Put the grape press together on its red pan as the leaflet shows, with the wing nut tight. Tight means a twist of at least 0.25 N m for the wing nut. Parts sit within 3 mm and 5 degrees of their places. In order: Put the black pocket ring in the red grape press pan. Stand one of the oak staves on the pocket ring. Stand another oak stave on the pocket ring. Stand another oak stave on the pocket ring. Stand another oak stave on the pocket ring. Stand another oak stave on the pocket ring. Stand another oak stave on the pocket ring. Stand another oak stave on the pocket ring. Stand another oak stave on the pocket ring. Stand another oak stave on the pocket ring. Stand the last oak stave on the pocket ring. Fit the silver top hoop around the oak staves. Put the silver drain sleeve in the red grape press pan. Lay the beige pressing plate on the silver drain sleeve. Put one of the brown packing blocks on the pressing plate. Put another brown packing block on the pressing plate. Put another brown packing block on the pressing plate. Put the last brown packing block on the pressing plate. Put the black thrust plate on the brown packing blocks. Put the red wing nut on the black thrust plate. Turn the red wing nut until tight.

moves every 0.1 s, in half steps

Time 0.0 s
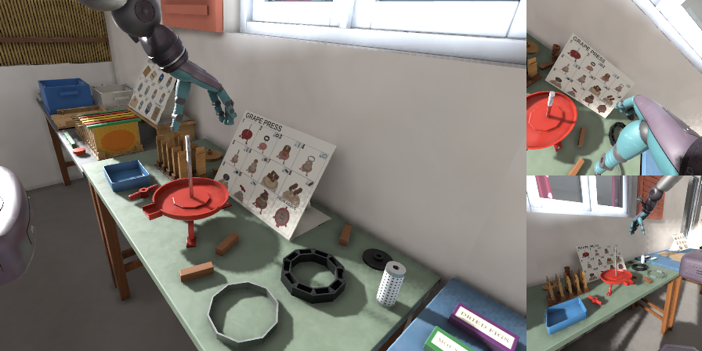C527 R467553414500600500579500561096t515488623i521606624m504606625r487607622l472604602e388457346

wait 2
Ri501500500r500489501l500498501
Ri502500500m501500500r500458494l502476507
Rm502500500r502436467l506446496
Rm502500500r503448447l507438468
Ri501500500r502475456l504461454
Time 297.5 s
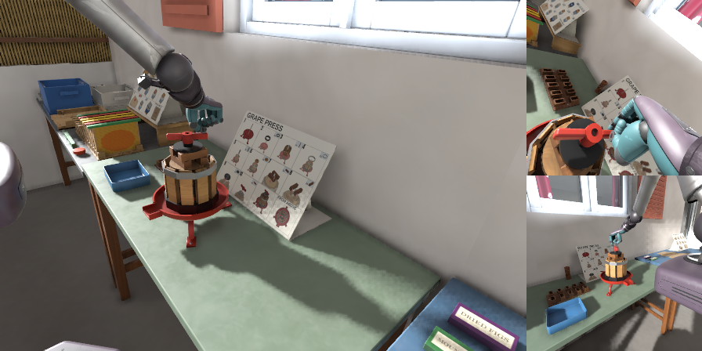C527 R461575454505599516527483595000t522544581i517550625m506543575r490540566l478539559e392468403

R504500482
R504500482
R504500482
R501498484i500498499
R501498484
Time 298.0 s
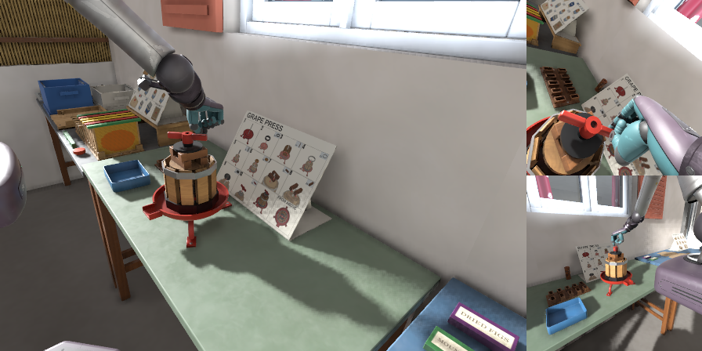C527 R462575451505599516527483595000t522544581i517550625m506543575r490540566l478539559e393468402

R499498484
R500500482i500498499
R498500481i500496499
R498500481i501495499
R496498481i501494498
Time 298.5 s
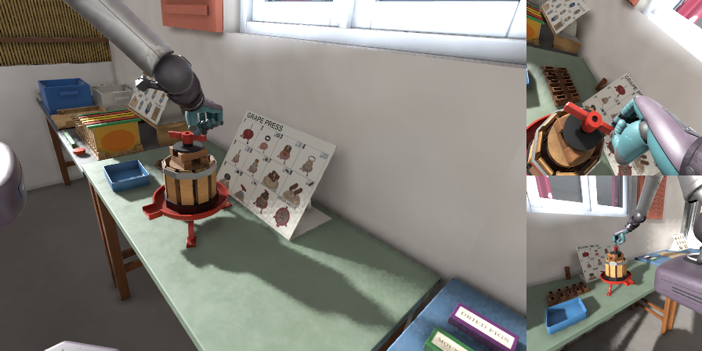C527 R461575448505599516527483595000t522544581i516554626m506543575r490540566l478539559e393468401

R496500481500500498500
R494500480i501493498
R494500480i501490496
R492500482i502487495
R492500482
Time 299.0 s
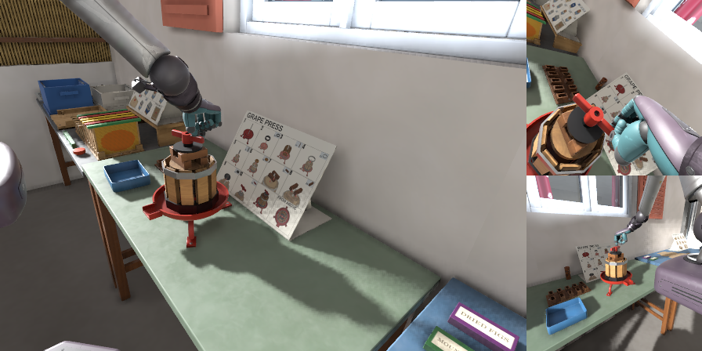C527 R461575445506598517527482595000t522544581i516552626m506543575r490540566l478539559e392467400

R490500481
R488498481
R487498483i502487495
R485498483i503485494
R485500484i503484494
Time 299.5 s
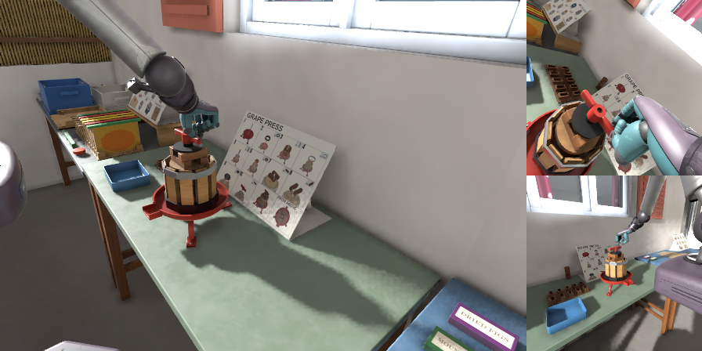C527 R459575443506598517527482595000t522544581i516554626m506543575r490540566l478539559e391466398

R483500484i503482493
R481500486500498502500i503481492
R500500500500500500500
Ri503479492
R504500501500500500500i504479492
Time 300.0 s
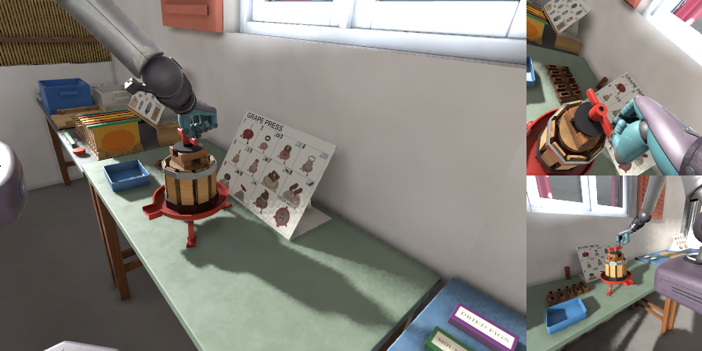C527 R459575442506598517527482595000t522544581i517550625m506543575r490540566l478539559e391466398

Ri503485493
hold
Ri502488494
R497500493500498502500i502489495
R502496502499498504500
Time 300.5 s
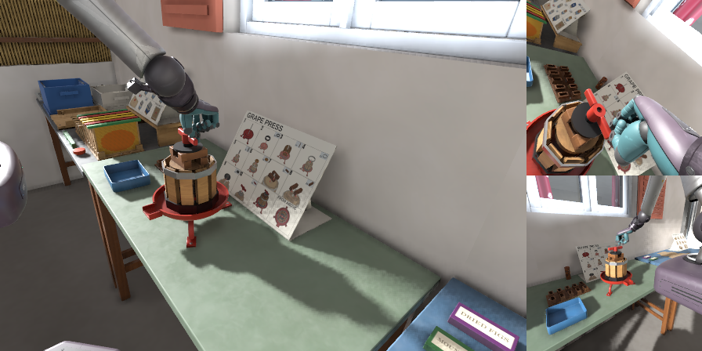C527 R460574443506598517527482595000t521544581i522546624m506543575r490540566l478539559e391466398

R504488511499496506500i497488494
R500464510i495490495
R499438504t500501500i497491495
R495412497i500493497
R486398489i500498499
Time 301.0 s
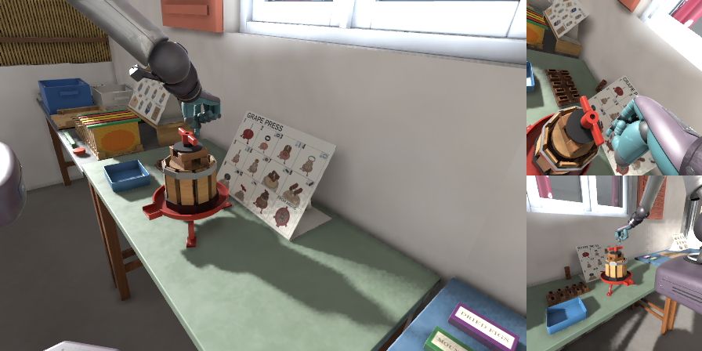C527 R460567444504599516526483595000t521543581i519537620m506543575r490540566l478539559e388464397

R472390478i499502501
R462394467i499504502
R462410467i499504502
R469432473i499504502
R481460484i499503501
